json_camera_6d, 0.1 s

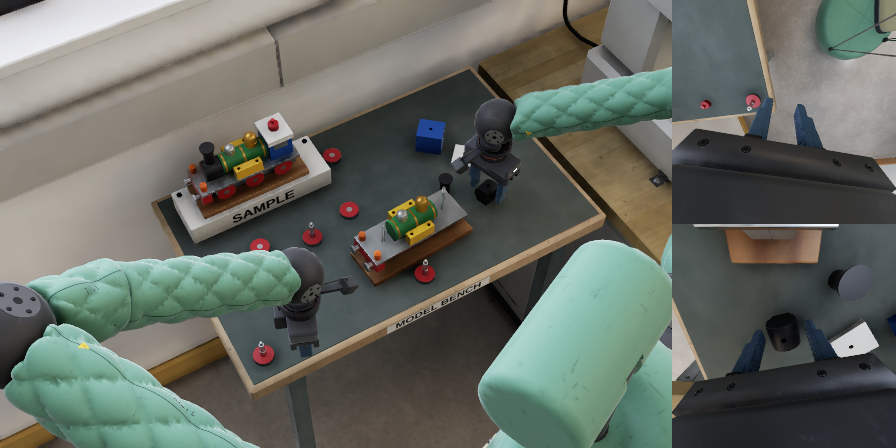R 319 -75 1914, 4 59 81, -71 -55 43, 56. L -54 201 1562, 4 58 81, 12 80 -58, 31. Base. Camera 1552, -4 -59 -81
{"right": {"position": [0.319, -0.075, 1.914], "rotation": [-0.698, 0.597, -0.395, -0.715, -0.548, 0.435], "gripper": 0.056}, "left": {"position": [-0.054, 0.201, 1.562], "rotation": [0.992, -0.122, 0.042, 0.124, 0.804, -0.581], "gripper": 0.031}, "base": [0.000, 0.000, 0.000]}

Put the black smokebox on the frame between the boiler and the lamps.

{"right": {"position": [0.320, -0.071, 1.919], "rotation": [-0.697, 0.598, -0.395, -0.715, -0.548, 0.433], "gripper": 0.056}, "left": {"position": [-0.054, 0.201, 1.562], "rotation": [0.992, -0.123, 0.042, 0.124, 0.805, -0.581], "gripper": 0.031}, "base": [0.000, 0.000, 0.000]}
